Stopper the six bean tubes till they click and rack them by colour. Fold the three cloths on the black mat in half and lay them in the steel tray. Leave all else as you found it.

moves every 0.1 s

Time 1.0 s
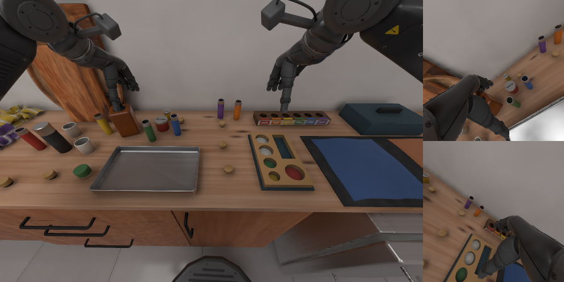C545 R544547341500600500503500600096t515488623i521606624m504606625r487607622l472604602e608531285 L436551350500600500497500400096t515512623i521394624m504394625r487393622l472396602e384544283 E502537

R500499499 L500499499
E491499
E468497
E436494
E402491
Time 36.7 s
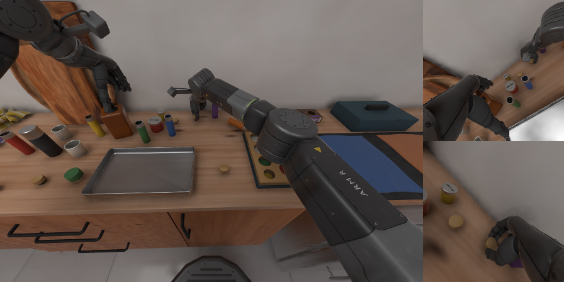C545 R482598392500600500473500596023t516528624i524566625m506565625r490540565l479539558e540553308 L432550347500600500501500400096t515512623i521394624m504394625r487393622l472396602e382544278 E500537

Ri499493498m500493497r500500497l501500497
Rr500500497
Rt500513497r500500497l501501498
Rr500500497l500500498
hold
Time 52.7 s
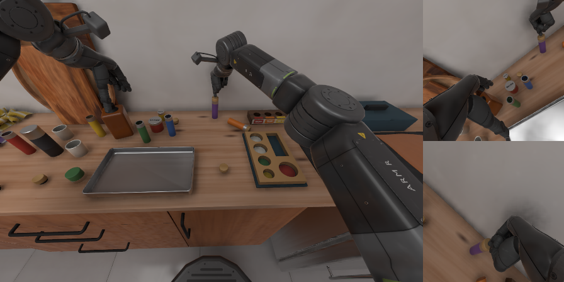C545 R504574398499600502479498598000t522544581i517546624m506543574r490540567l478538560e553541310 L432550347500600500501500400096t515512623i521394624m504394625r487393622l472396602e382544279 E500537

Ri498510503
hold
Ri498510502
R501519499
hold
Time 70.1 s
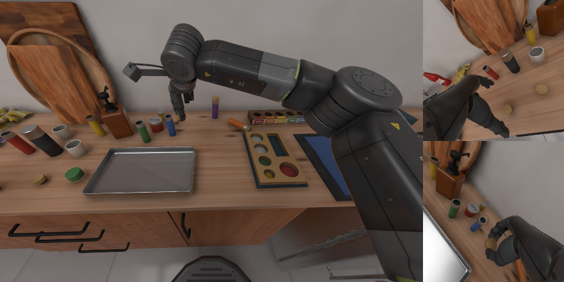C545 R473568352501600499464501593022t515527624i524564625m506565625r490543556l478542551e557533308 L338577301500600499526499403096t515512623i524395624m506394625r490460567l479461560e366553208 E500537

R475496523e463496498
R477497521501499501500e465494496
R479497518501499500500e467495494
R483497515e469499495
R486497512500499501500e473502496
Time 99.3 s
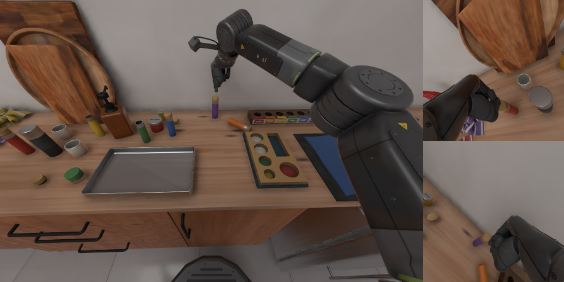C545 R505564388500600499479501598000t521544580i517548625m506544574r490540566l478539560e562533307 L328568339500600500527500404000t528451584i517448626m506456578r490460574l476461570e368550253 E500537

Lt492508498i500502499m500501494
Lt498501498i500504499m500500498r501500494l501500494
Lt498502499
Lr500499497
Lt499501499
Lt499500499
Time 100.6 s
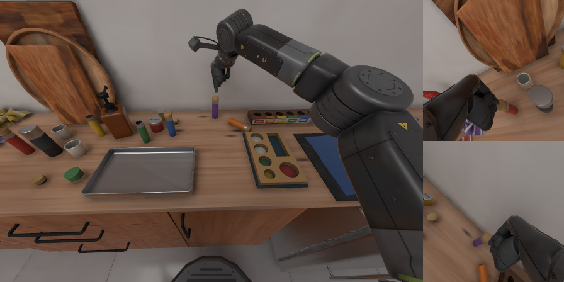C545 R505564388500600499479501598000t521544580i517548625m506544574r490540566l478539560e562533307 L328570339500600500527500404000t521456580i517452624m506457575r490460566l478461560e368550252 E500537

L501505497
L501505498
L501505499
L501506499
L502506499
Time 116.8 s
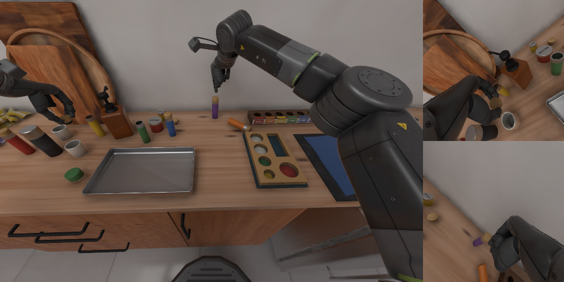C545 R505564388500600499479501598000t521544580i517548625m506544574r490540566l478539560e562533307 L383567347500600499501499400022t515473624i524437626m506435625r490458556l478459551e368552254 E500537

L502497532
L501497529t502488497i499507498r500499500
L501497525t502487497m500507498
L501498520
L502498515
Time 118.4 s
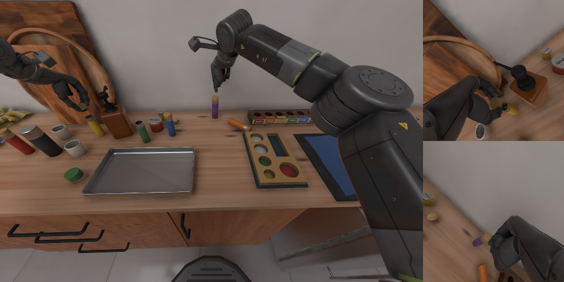C545 R505564388500600499479501598000t521544580i517548625m506544574r490540566l478539560e562533307 L383568364500600500501500400022t516473624i524437626m506435625r490457556l478459551e375550268 E500537

L501506499
L501506499
L501505498
L501505499
L501506499
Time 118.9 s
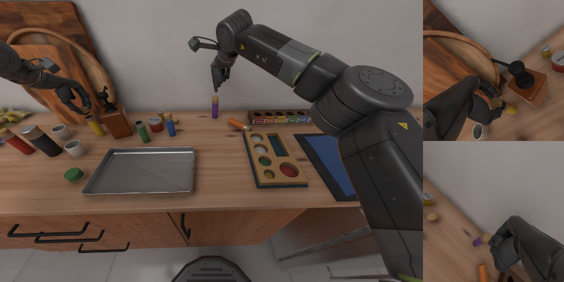C545 R505564388500600499479501598000t521544580i517548625m506544574r490540566l478539560e562533307 L382571363500600500501500400022t516473624i524437626m506435625r490457556l478459551e374551267 E500537

L502506499
L501506499
L501505499
L501505499
L501505498
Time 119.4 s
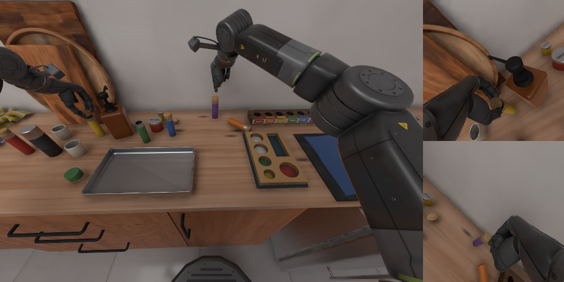C545 R505564388500600499479501598000t521544580i517548625m506544574r490540566l478539560e562533307 L383575364500600500501500400022t516473624i524437626m506435625r490457556l478459551e374553267 E500537

L501504498
L501502499
L501501499
hold
hold
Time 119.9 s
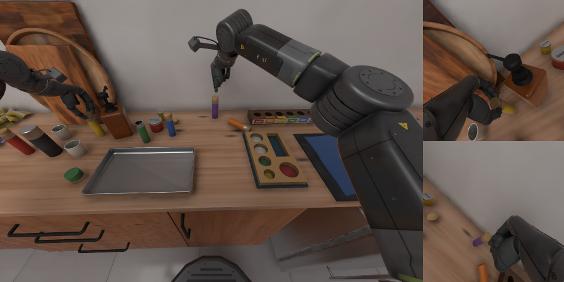C545 R505564388500600500479501598000t521544580i517548625m506544574r490540566l478539560e562533307 L383576364500600500501500400022t516473624i524437626m506435625r490457556l478459551e373553266 E500537

L501500499t500486497m500507497
hold
hold
L501498499t500493498i499504499m500503499
L501497499t500500499i500499500m500500501
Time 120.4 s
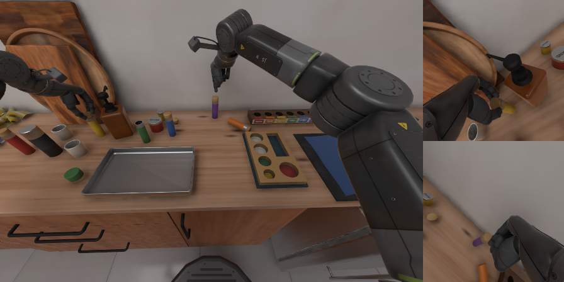C545 R505564388500600499479501598000t521544580i517548625m506544574r490540566l478539560e562533307 L383576364500600500501500400022t516473625i524437626m506435625r490457556l478459551e373553266 E500537

Lt500501500m500499500
Lt500501500i500498500m500498500
Lt500502500i500498500m500498499
L501496499t500502500i500497500m500497500
L501494499t500506500i500491500m500493500r500501502l500501502
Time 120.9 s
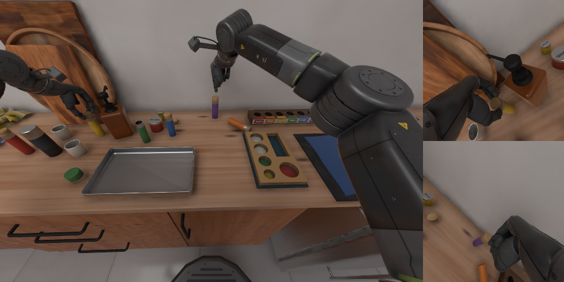C545 R505564388500600499479501598000t521544580i517548625m506544574r490540566l478539560e562533307 L383576363500600500501500400028t516476624i524434626m506432625r490457556l478459551e373553266 E500537

L501491499t500504500r500502506l501502505
L501488499i500495500r500501505
L501485499
L502485499t499500500r500500502l500500502
L502486499r500500502
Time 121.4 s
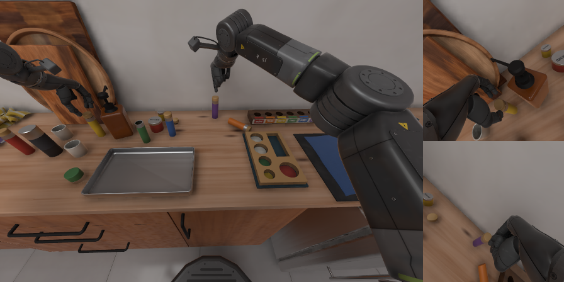C545 R505564388500600499479501598000t521544580i517548625m506544574r490540566l478539560e562533307 L383571363500600500501500400039t515480624i524426626m506426625r490459562l479461556e374552267 E500537

L501488499r500500502l500500502
L501492499r500500502
Ll501500502
hold
Lr500501501
hold
Lr500501501
Lt505498500i500496500m500499500
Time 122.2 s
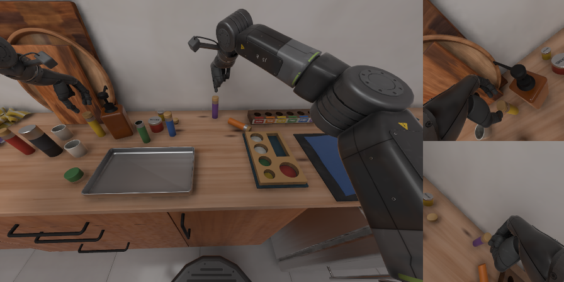C545 R505564388500600499479501598000t521544580i517548625m506544574r490540566l478539560e562533307 L383568364500600500501500400039t515480624i524426626m506426625r490460566l479461560e375551268 E500537

Lt529484498i501477499m500487503r500501507l500500501
Lt548463485i502458491m500462501r499493532l499500516
Lt545445468i502445477m499444491r494453552l492480539
Lt518439457i501459477m498443478r494408531l482436536
Lt490451464i501477483m498466482r494411499l480424509
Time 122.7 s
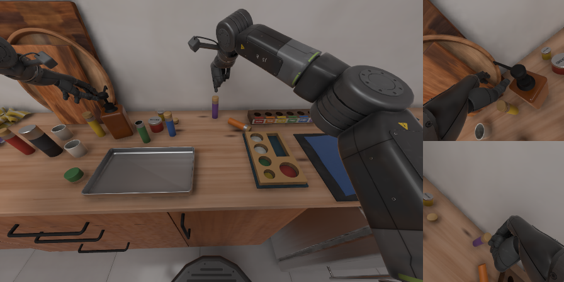C545 R505564388500600499479501598000t521544580i517548625m506544574r490540566l478539560e562533307 L383568363500600500501500400041t572424594i526367607m506370620r486411621l471436602e375551268 E500537

L501498499t485471478i500490490m498483488l488445487
Lt494491493i499499499m498487490l497480488
Lt499506505i493522518m498510504r500504502l500496497
Lt495522513i491554530m498555505r502543514l502516510
Lt483535513i492580521m500587476r505584494l511558509
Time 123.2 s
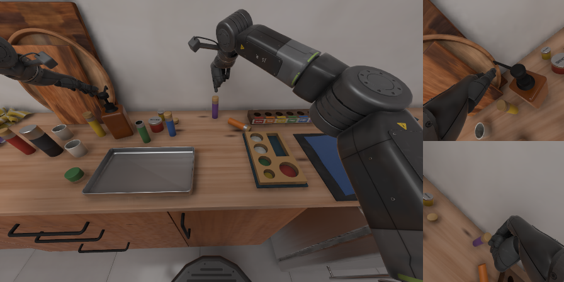C545 R505564388500600499479501598000t521544580i517548625m506544574r490540566l478539560e562533307 L383568364500600499501499400006t557406582i520383619m504386624r484379614l460387594e375551269 E500537

Lt471543502i497565507m502570453r506581457l517574479
Lt471537494m502531459r504545451l514554461
Lt482524496i501511498m501506483l509518467
Lt491509498m500501493l503502487
Lt496502499i500503499m500500495r500500495l501500494
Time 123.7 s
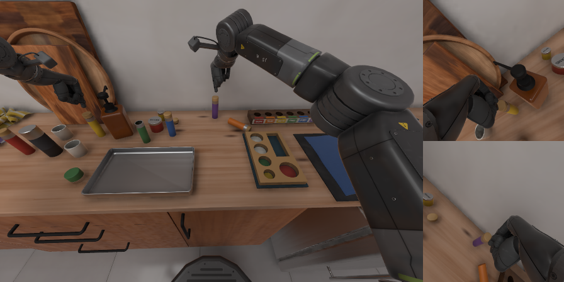C545 R505563388500600500479501598000t521544580i517548625m506544574r490540566l478539560e562533307 L383568364500600500501500400000t523454583i517447626m506457578r490461570l478462564e375551268 E500537

Lt498502497i500503499l500500496
Li501504499
hold
hold
hold
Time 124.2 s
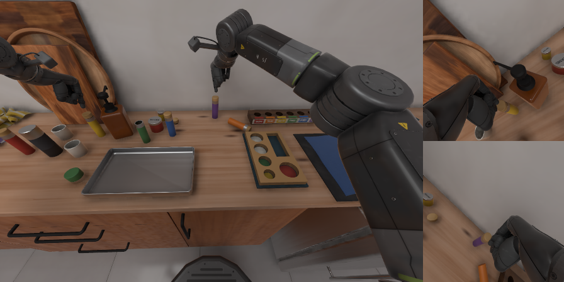C545 R505564388500600499479501598000t521544580i517548625m506544574r490540566l478539560e562533307 L383568364500600500501500400000t521456580i518452625m506457574r490460567l478462560e375551268 E500537

L500499499
L500501499
L499503498
L499504498
L499504498
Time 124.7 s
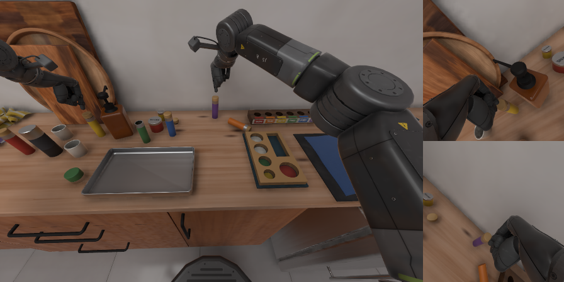C545 R505564388500600499479501598000t521544580i517548625m506544574r490540566l478539560e562533307 L382570363500600500501500400000t521456580i518452625m506457574r490460567l478462560e374551268 E500537

L499504499
L500505499
L500505499
L501505499
L501505499
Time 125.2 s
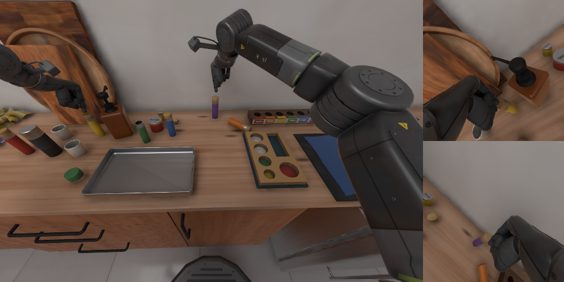C545 R505564388500600499479501598000t521544580i517548625m506544574r490540566l478539560e562533307 L381573363500600500501500400000t521456580i518452625m506457574r490460567l478462560e374552267 E500537

L501505498
L501505498
L501508498
L501509499i499499500
L500510499i499498501
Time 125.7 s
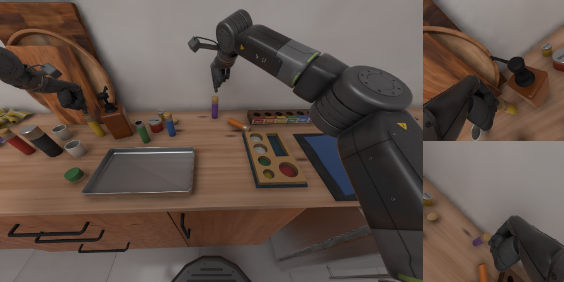C545 R505564388500600500479500598000t521544580i517548625m506544574r490540566l478539560e561533307 L381573364500600501501501400000t521456580i518455624m506457574r490460567l478462560e373553267 E500537

L500511499
hold
Li499495502
Li498493503
Li498492503
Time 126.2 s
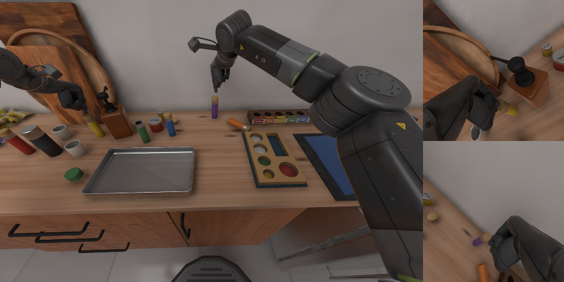C545 R505564388500600499479501598000t521544580i517548625m506544574r490540566l478539560e561533307 L381574364501600501501501400000t521456580i518457623m506457574r490460567l478462560e373553267 E500537

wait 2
L499511498
L499513498i498492503
L499514498i498491503
L500516498i498489504
L499517498i497487504
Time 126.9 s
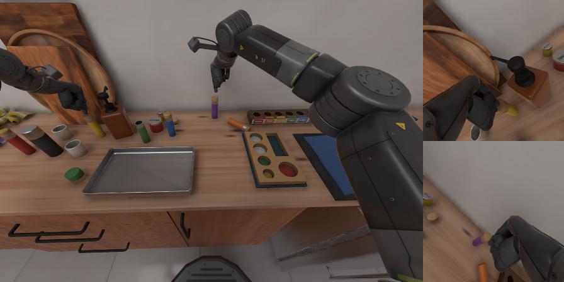C545 R505564389500600500479500598000t521544580i517548625m506544574r490540566l478539560e561533308 L381574365501600502501502400000t521456580i518457623m506457574r490460567l478462560e373554267 E500537

L500518498i497485504
L500520498
Li497484504e498502496
L499521499i497484504
Li497483504
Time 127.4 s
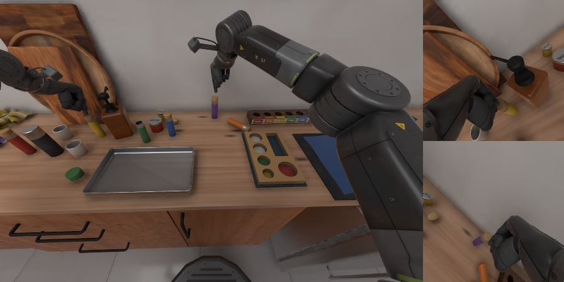C544 R505564389500600500479500598000t521544580i517548625m506544574r490540566l478539560e561533308 L381574365501600503501503400000t521457580i518456623m506457574r490460567l478462560e372553267 E500537

hold
Li497482504
hold
Li497481505
L500522500i496481505
L499524500i497482504
Li496481505
Li496480505
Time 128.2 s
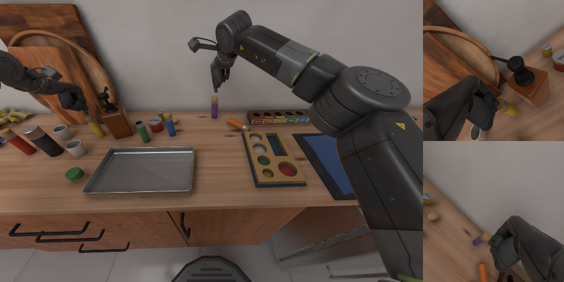C544 R505563389500600500479500598000t521544580i517548625m506544574r490540566l478539560e560533308 L381574365501600503501503400000t521456580i518455623m506457574r490460567l478462560e372553267 E500537

Li496479505
Li496479505
Li496478505
hold
L500522500i496478505
L499517500i496478505
L499513501i496478504
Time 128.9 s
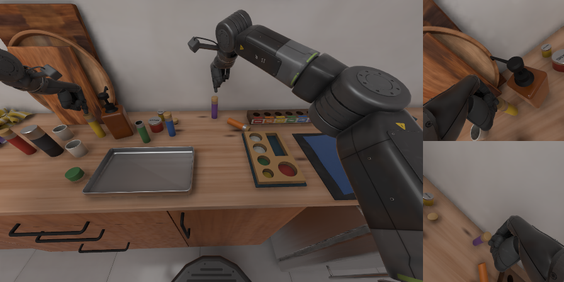C544 R505563389500600500479500598000t521544580i517548625m506544574r490540566l478539560e561533308 L381573364501600502501502400000t521456580i517450625m506457574r490460567l478462560e372553267 E500537

L499508501
L499504500
L499499498
L499494497i499498500
L500489497i500500499
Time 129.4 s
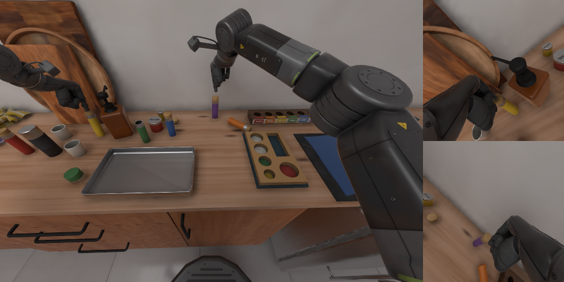C545 R505563388500600499479501598000t521544580i517548625m506544574r490540566l478539560e562533307 L381572363500600500501500400000t521456580i515438628m506457574r490460567l478462560e374552267 E500537

L502485498i500502499
L503484498i502510498
L502488499i502510498
L501493499i501507498
hold
